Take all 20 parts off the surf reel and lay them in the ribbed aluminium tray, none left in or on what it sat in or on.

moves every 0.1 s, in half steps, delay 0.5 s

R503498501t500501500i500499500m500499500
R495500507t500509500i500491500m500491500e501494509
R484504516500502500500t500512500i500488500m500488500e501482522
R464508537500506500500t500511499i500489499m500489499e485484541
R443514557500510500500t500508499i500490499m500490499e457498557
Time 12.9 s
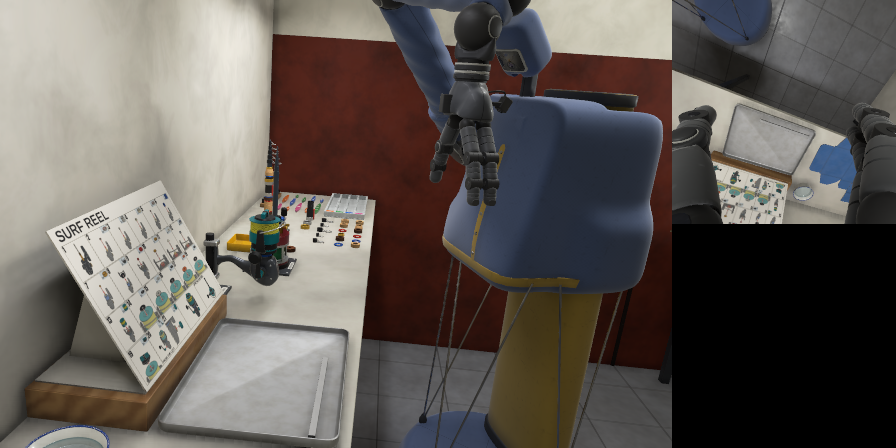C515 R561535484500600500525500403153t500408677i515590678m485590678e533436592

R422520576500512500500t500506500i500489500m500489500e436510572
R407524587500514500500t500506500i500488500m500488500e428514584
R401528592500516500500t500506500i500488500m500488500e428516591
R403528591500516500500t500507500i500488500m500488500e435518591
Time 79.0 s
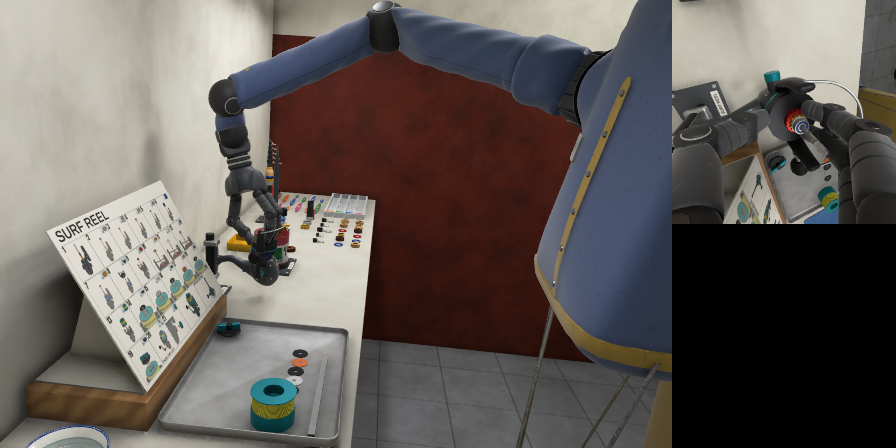C515 R459594573530595490590469469035t500473675i515529677m485531678e532461593

R499498494501446502500e475480466
R500500493501444502500
R500500493501444502500e489496485
R501498495499446503500
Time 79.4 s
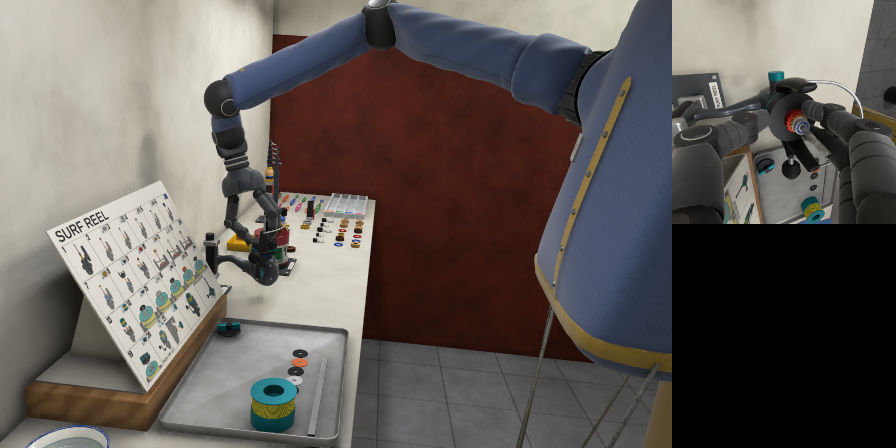C515 R459594572531595496594469490035t500473675i515529677m485531678e529458589

R502500496498452501500
R502500499498468501500
hold
hold
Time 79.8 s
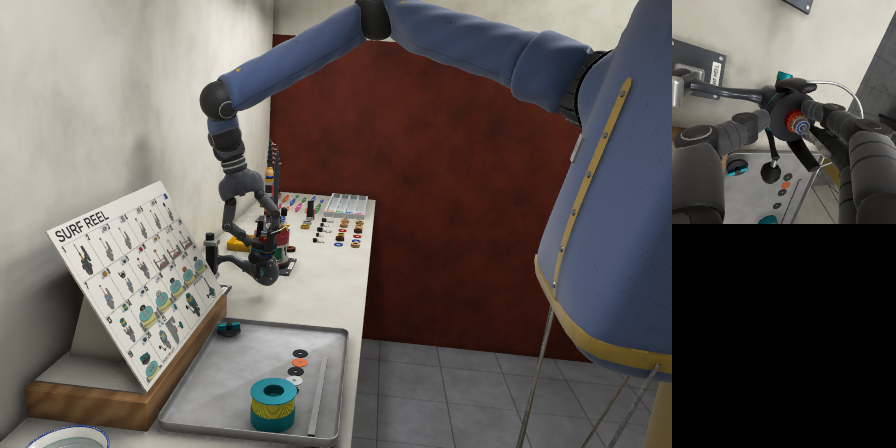C515 R459594571530595509592469525035t500473675i515529677m485531678e525454584

hold
R500500504t500526490i500479494m500476492
R501498506499496503500t500509497i500493498m500491498
R501486506t500499500i500501500m500501500
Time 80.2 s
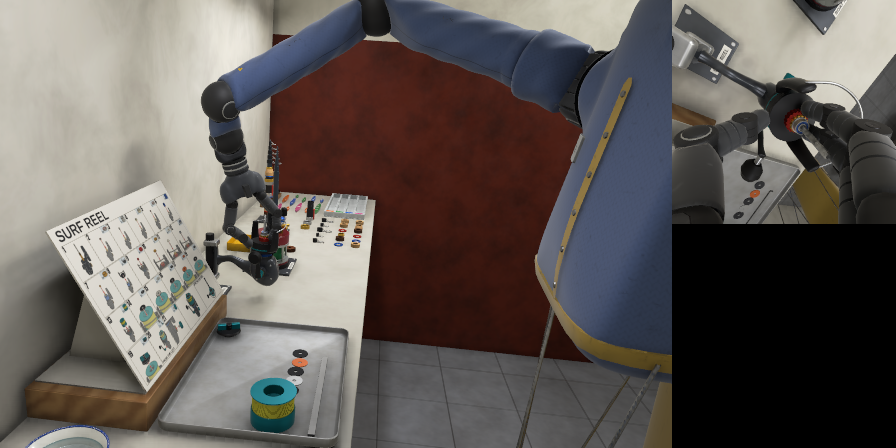C515 R459594570528595514584469545035t500473675i515529677m485531678e525452582

R501468506
R499436503t500500499i500503500m500502500
R505414497499500503500t500501499i500502500m500501500
R514416492495510512500t500492501i500508501m500507500
R524438490490522522500t500482502i500516501m500515500
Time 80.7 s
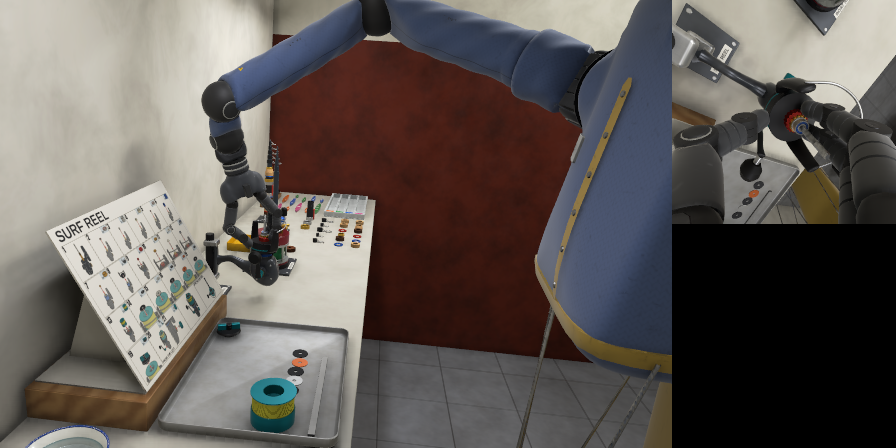C515 R459594570527595514584469545037t500471675i515528677m485531678e526452583

R530462492488530530500t500482502i500516501e603492586
R532478491486534536500e616506592
R531484486487536538500i500505500
R533484485489538541500
